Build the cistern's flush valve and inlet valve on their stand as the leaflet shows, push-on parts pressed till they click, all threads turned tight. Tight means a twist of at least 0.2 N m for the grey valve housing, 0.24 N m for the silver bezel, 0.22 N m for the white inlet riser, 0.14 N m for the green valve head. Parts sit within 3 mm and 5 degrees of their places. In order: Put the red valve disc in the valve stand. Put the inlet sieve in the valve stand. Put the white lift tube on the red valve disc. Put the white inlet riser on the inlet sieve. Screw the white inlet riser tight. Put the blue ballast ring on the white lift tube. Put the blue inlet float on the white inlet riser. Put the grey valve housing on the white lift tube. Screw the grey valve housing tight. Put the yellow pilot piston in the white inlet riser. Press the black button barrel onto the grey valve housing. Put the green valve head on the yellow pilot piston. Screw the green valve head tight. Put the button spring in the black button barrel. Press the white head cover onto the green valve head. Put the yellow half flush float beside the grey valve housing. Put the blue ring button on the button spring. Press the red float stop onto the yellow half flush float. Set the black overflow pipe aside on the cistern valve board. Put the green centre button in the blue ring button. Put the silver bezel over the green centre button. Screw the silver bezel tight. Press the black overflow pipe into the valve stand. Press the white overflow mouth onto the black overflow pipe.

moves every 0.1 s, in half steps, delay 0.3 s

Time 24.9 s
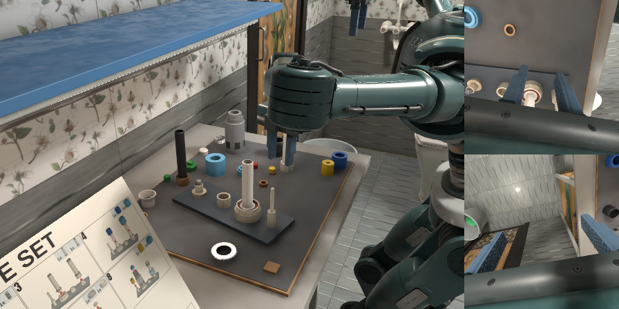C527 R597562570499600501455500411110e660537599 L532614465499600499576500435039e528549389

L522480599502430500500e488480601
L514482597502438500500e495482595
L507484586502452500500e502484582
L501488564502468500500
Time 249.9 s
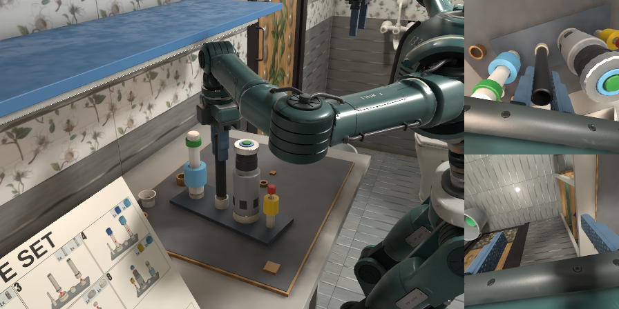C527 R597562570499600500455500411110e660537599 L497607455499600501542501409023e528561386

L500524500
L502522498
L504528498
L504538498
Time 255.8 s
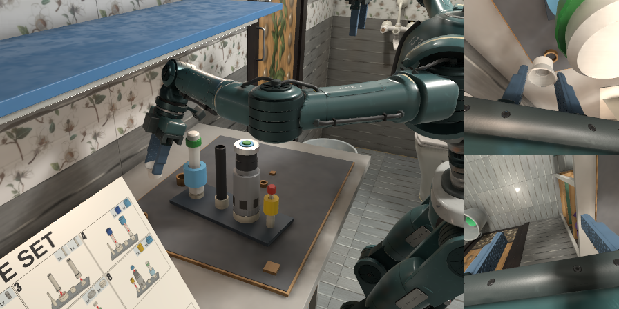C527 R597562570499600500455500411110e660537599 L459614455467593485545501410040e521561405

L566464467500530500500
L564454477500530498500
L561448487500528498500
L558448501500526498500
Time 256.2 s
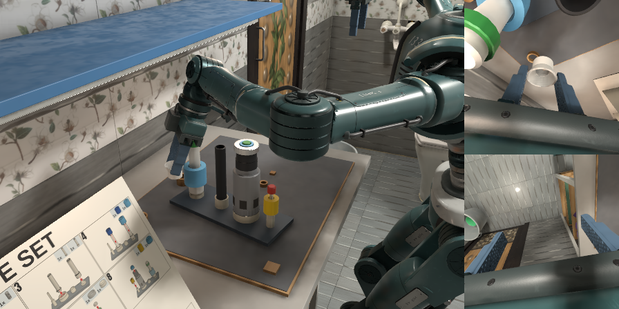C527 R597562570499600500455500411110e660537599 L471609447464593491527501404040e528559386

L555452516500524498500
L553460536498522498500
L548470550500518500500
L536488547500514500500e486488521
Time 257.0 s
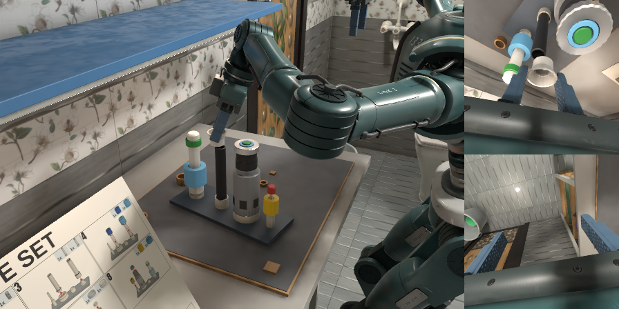C527 R597562571499600500455500411110e660537599 L495593453464593503492500400040e533555379

hold
L500510500
L500520498
L500526498
L500526500
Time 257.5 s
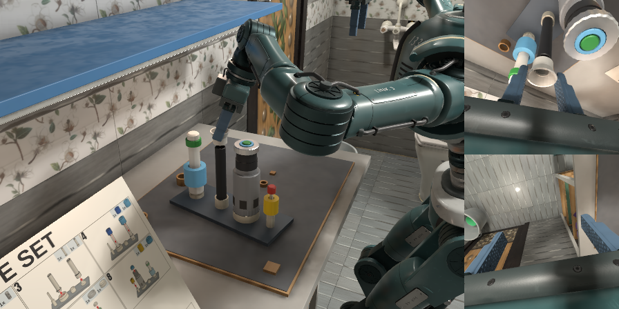C527 R597562570499600500455500411110e660537599 L496593455464593504491500400040e532554380

L498524500
L498524498
L500530496
L500538496
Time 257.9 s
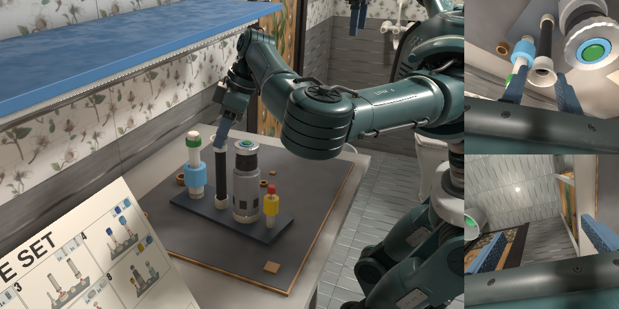C527 R597562570499600500455500411110e660537599 L496598455464593504491500400040e532556380

L500540498
hold
hold
hold
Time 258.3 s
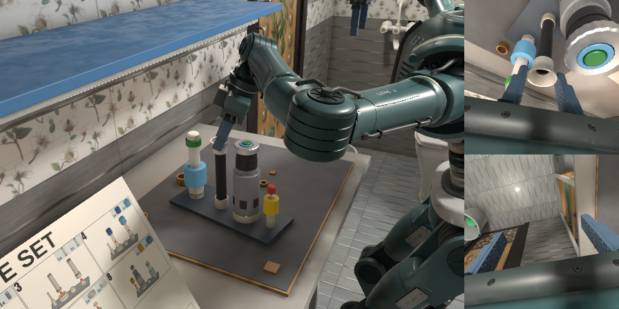C527 R598562570499600500455500411110e660537599 L496599455461592505491501400041e532556379

L500526498
L500518498
L500508498
L500502500498500494510
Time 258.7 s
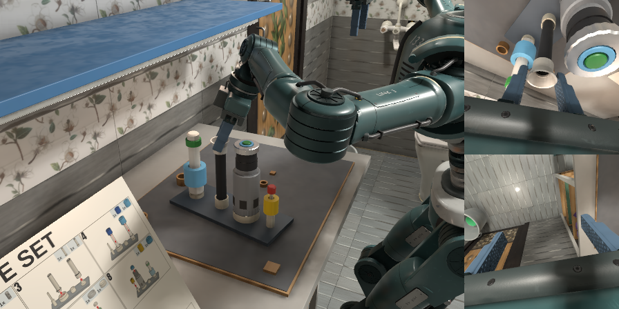C527 R598562570499600500455500411110e660537599 L496599455461592505491501400040e532557379

L500500500
hold
hold
L500496500
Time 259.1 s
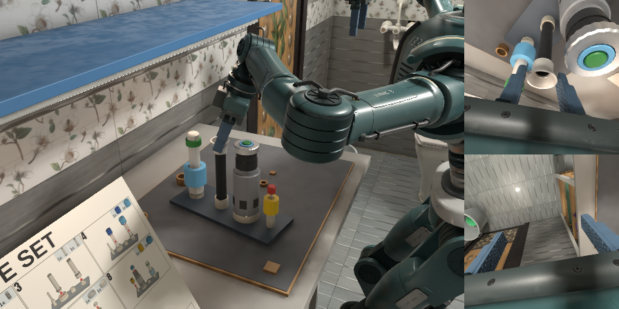C527 R597562570499600500455500411110e660537599 L496600455464593504491501400048e532556379

L508480499
L518460499
L534444503500500494500
L551438512499500484530
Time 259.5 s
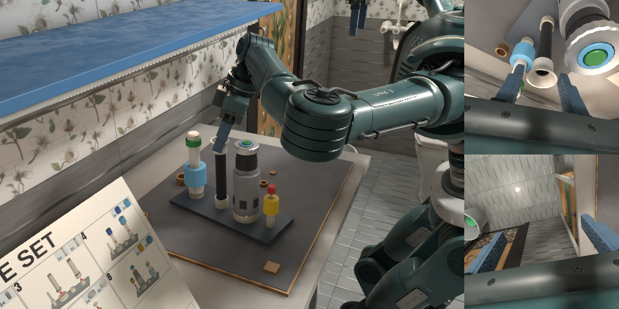C527 R597562570499600500455500411110e660537599 L496599455464593504491500400050e532556380

L570440525498500472500
L583444534497500464500e479464544
L590448541497500464500e480460550
L590454541495500468500e486452547
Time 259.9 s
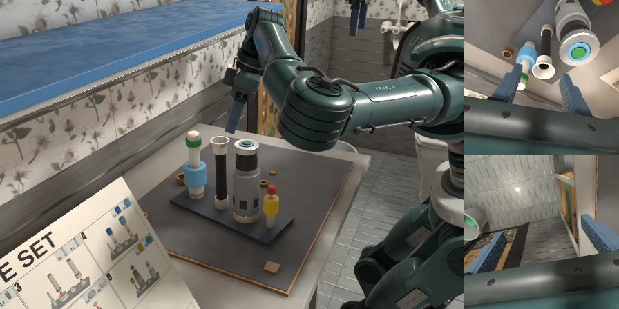C527 R597562570499600500455500411110e660537599 L504587456471596503491501400060e531553381

L571468535496498476500e491462537
L550478524499498486500
L525490512501500492500
hold
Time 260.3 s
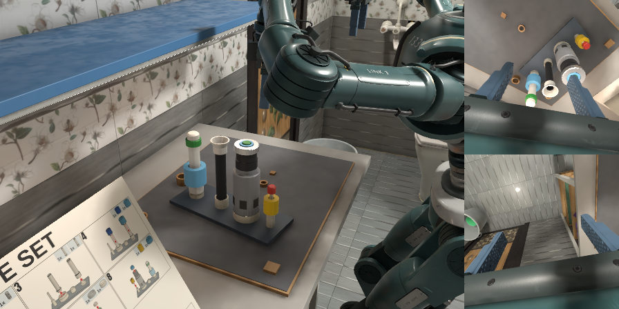C527 R597562570499600500455500411110e660537599 L523576465495600500491500400080e527544391

hold
hold
hold
hold
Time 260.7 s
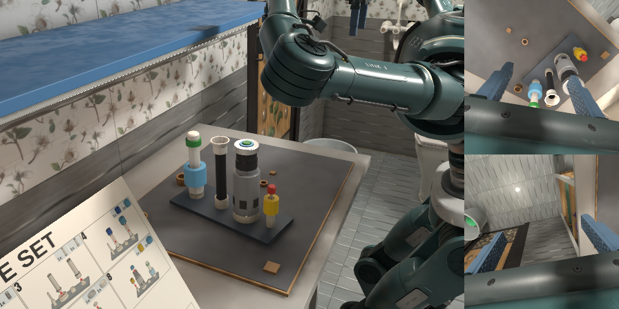C527 R597562570499600500455500411110e660537599 L528574467500600501492501400080e527541394

L500500500
hold
hold
hold
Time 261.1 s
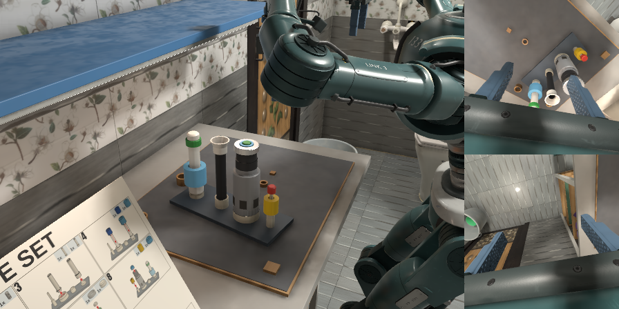C527 R597562570499600500455500411110e660537599 L527574467500600501492501400080e527541394

hold
hold
hold
hold
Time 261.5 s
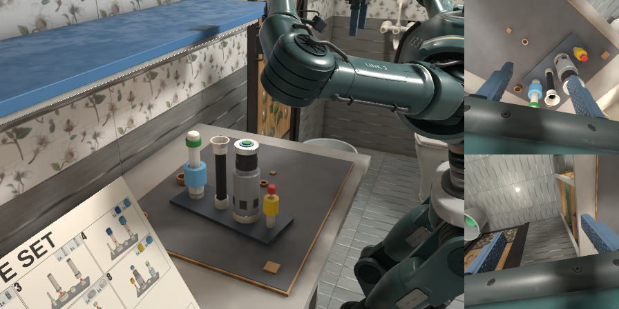C527 R597562570499600500455500411110e660537599 L527574467500600501492501400080e527541394

done
